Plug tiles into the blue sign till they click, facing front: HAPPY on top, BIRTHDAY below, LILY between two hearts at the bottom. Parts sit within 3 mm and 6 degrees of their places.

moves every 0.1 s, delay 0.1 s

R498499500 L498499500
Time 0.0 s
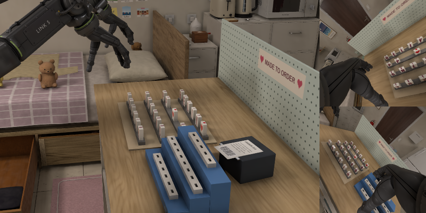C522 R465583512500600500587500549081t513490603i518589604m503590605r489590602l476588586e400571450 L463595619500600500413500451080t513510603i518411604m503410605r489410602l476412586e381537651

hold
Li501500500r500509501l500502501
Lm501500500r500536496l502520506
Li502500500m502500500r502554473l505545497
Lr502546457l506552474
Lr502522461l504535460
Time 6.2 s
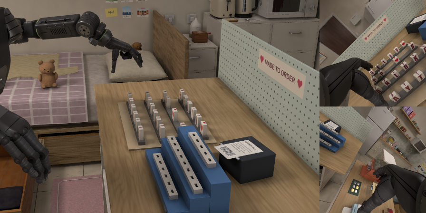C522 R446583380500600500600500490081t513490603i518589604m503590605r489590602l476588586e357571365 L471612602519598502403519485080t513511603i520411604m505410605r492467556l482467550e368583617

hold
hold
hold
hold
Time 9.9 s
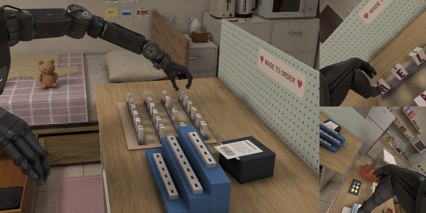C522 R446583379500600500600500490081t513490603i518589604m503590605r489590602l476588586e357571365 L523641631519598503403519482028t513481604i520440605m505440605r492466556l482467550e427572609

L499514499t500496500i500505500m500505500
L499509500t500496500i500505500m500505500
L499504500t500496500i500505500m500505500
Lt500496500i500505500m500505500
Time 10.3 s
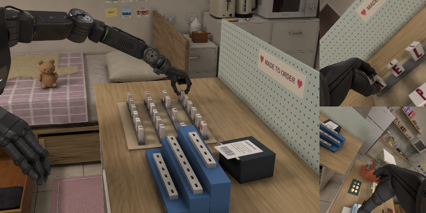C522 R446583379500600500600500490081t513490603i518589604m503590605r489590602l476588586e357571365 L523646631519598503403519483018t513477605i520446605m505446605r492466556l482467550e428576607

Lt500496500i500505500m500505500
Lt500496500i500506500m500505500
Lt500499500i500503500m500501500
Lt500494499i500502499m500502499r500500499
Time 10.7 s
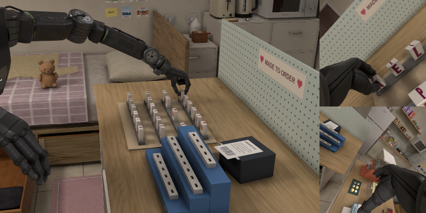C522 R446583379500600500600500490081t513490603i518589604m503590605r489590602l476588586e357571365 L523646631519598503403519482011t513475605i520451606m505450606r492466556l482467550e428576607

Lt501489497i499504498m500503498r500500498l500500498
Lt501486495i499505497m500505497r500500497l501500498
L499495500
L499486500t501487496i499507498m499507497r500500498l501499498
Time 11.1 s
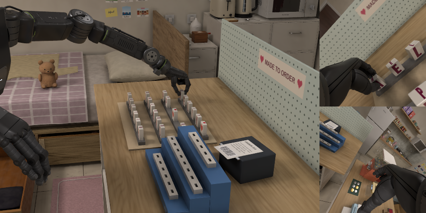C522 R446583379500600500600500490081t513490603i518589604m503590605r489590602l476588586e357571365 L523646631519598503403519482010t513473604i520450605m506450605r492466554l482467548e428576607

L499473498r500500498
L498463494r500500498l500500498
L497460485
L496462474m500506498r500500498l500500498
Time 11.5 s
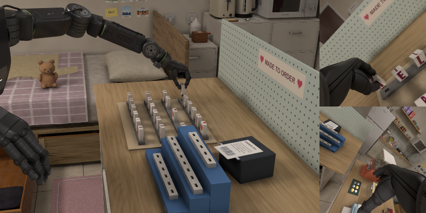C522 R446583379500600500600500490081t513490603i518589604m503590605r489590602l476588586e357571365 L523638630519598504403519482010t513473605i520451606m505451605r492466551l482466546e426572609

L496470460499499501500
L496478446
L495485437r500499498l500500498
L496488433
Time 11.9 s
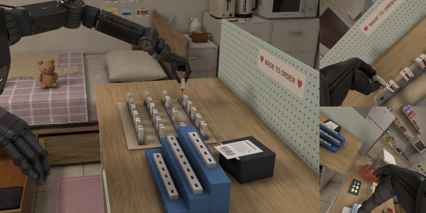C522 R446583379500600500600500490081t513490603i518589604m503590605r489590602l476588586e357571365 L522628616518598503403518482010t513473605i520451606m505451605r492466550l482466545e422565612

L495490432
L495490432500499500500
L495491432r500499499l500499500
L495491432e519493488
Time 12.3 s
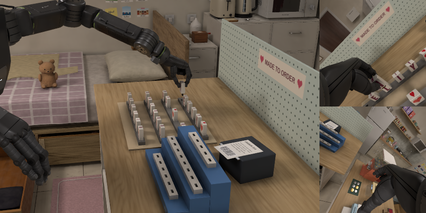C522 R446583379500600500600500490081t513490603i518589604m503590605r489590602l476588586e357571365 L521625593518598504404518481010t513473605i520451606m505451605r492466548l482466543e422564612

L495491432
L495491432
L495491432
L495491432499499500500e531493474
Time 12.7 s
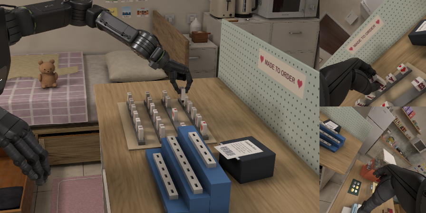C522 R446583379500600500600500490081t513490603i518589604m503590605r489590602l476588586e357571365 L520622570518598504404518480010t513473605i520451606m505451605r492465548l482465543e429562607

L495491432
L495491432
L495491432500500501500e534491462
L494491432500500501500e534489457
